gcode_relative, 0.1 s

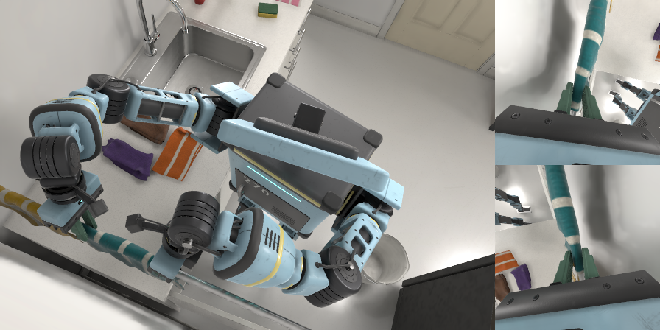R 474 -241 1428, 26 21 -94, 93 20 30, 19. L 437 -67 1427, 34 -17 -92, -93 -20 -31, 19. Base. Camera 476 98 2173, -39 -19 -90, -57 82 7

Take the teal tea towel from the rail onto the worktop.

T1 G91 G1 X-0.4 Y-0.5 Z1.0 A0.0 B0.0 C0.0 S15.0
T2 G91 G1 X-0.3 Y-0.2 Z1.2 A0.0 B-0.1 C0.2 S14.6
